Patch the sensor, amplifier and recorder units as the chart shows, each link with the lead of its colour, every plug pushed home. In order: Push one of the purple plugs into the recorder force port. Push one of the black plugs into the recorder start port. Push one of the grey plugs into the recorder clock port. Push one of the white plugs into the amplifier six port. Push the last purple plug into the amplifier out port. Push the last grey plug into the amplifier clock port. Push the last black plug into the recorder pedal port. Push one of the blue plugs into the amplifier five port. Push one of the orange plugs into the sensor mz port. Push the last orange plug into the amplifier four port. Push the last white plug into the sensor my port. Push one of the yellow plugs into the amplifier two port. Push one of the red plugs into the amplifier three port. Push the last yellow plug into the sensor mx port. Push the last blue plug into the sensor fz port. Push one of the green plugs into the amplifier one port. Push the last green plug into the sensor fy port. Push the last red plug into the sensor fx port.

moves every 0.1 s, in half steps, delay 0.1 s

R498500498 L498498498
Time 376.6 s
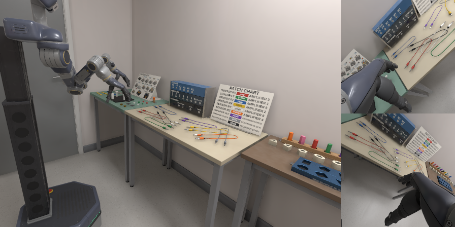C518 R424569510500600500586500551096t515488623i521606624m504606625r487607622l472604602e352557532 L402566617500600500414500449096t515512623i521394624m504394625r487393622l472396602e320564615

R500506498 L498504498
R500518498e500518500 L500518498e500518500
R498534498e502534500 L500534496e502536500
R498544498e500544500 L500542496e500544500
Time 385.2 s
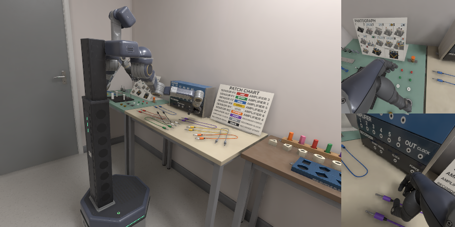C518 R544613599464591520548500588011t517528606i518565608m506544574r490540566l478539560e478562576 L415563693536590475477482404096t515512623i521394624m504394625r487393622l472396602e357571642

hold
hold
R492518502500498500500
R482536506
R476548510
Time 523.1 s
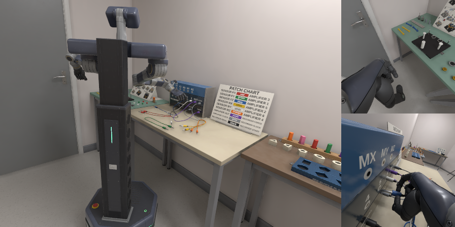C518 R533598642547588509564474428001t518535606i520558608m506545563r490543555l478542550e439550599 L323564636543590508551483416011t517471607i517435608m507456574r490460566l479461560e380544619

hold
hold
hold
R502498498
R502498504e506492508
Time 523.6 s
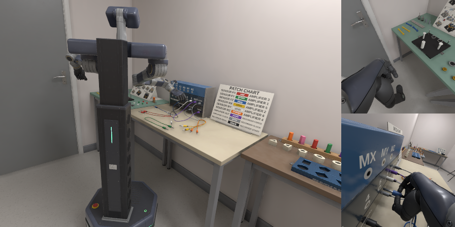C518 R533598642546588509564474428001t518535606i518558607m506545563r490543555l478542550e439550599 L323564636543590508551483416011t517471607i517435608m507456574r490460566l479461560e380544619

R504498508
R508500508
R510500504
R508498504
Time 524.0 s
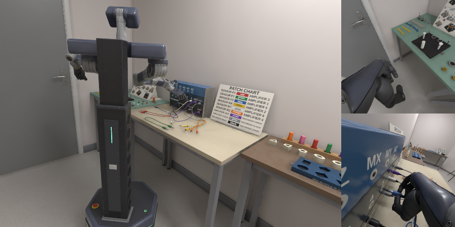C518 R534598644547588509564474428001t518535606i518558607m506545563r490543555l478542550e441549600 L323564636543590508551483416011t517471607i517435608m507456574r490460566l479461560e380544619

R508498504500498502500
R508498502
R506500502
R506500504
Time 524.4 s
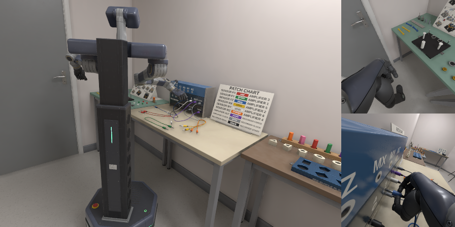C518 R535598645546588509565474428001t518535606i518558607m506545563r490543555l478542550e442549601 L323564636543590508551483416011t517471607i517435608m507456574r490460566l479461560e380544619

R508498504
R508498504
R508500504t502511495i502490495
R508500502t502513493i502488493
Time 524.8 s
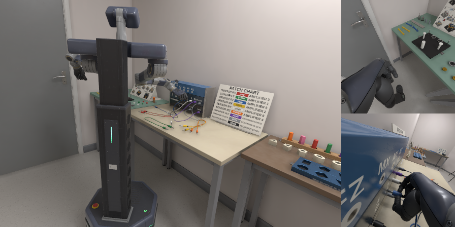C518 R536598646546588509565474428001t518536606i518558607m506545563r490543555l478542550e444549602 L323564635543590508551483416011t517471607i517435608m507456574r490460566l479461560e380544619

Rt503515492i503486492
Rt503517490i503484491
Rt503519488i504483489
Rt503521487i504481487
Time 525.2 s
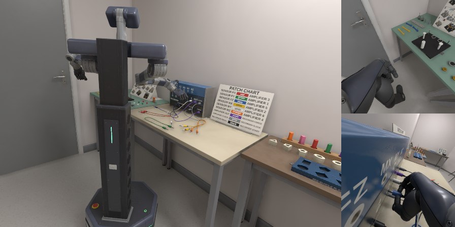C518 R537598646546588509565474428001t518536606i519558608m506545563r490543555l478542550e444549602 L323564636543590508551483416011t517471607i517435608m507456574r490460566l479461560e380544619

R506498502
R508498504t503519489i504483489
R510498506t503520488i504482488
R512498508t503521487i504481487
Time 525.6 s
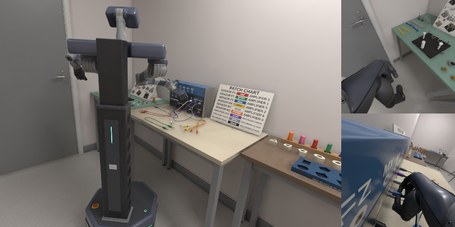C518 R537598647546589509565474428001t518536606i518558607m506545563r490543555l478542550e446549603 L323564636543590508551483416011t517471607i517435608m507456574r490460566l479461560e380544619

R514500508
R516500510
R520498514
R522498516
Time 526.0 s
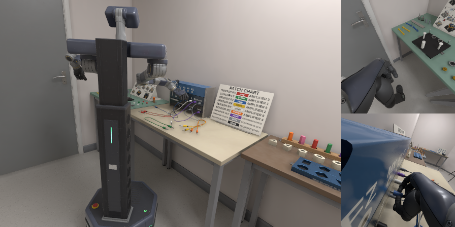C518 R538598648546589509564474428000t515536605i518558608m506545563r490543555l478542550e448549604 L323564635543590508551483416011t517471607i517435608m507456574r490460566l479461560e380544619

R526500518
R522498516
R516498510
hold
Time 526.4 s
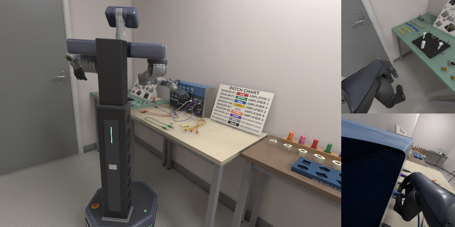C518 R540598650546589509564474428000t515536605i518558608m506545563r490543555l478542550e450549605 L323564635543590508551483416011t517471607i517435608m507456574r490460566l479461560e380544619

hold
R514498508t505519489 L510498500500502500500t500501500i500499500
R510498504t503509496i502490495 L532502502502512502500t500509501i499491500e526484502
R506498500t501500500i500499500 L552506502502520502500t498514504i497483506e544476502
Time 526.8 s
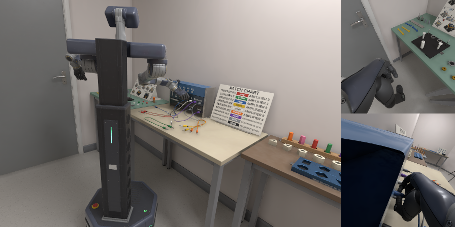C518 R540598650546588509564474428001t514536605i519558608m506545563r490543555l478542550e450549605 L326564636543590506548483414014t517474607i517432608m507456574r490460566l479461560e383543620

R504498498t500498500i500501500 L540502500t497517511i498481513e532484500
R502494496500498500500t500497501i499503500e494492500 L514500496500504500500t498514512
R492474488t500496501i499504500e482482498 Lt498509508i500494506
R482452476t501495500i499506499m500499503r500498502l500499501 L498498496t498504504
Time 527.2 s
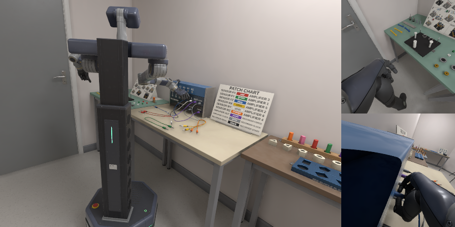C518 R540595649546588510565474428006t514532606i518561608m506545563r490543555l478542550e447547605 L331565636543590504542484411043t514492619i515413621m507456574r490460566l479461560e387541620

R474436456502496502500t503495500i500504500m500498507r500499503l501497505 Lt500501501
R472434438502490504500t503498500i500502500m500498507r500498507l501497505e430472464 Lt501500500
R490448420504480506500m500499507r500498506l501499505e428468458
R509464406506472508500m500500505r500499502l500500503e436462458 L504500498500502500500t501501500
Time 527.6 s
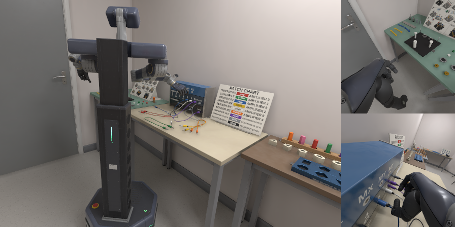C518 R535582637542589516572478434011t517528606i518565608m506543570r490541562l479539555e432541597 L330565636543590504542484411044t514493620i515412621m507456574r490460566l479461560e387541620

R523474396508466510500r500500502l500500502e452444470 L538504500502516502500e532490496
R531478392508464510500r500500502l500500502e474408492 L580510500504532502500e566478490
R531482412506470508500e500398512 L584508499504532502500e568476488
R526488440502480506500r500500502l500500502e520408518 L562504500502524502500e548482488
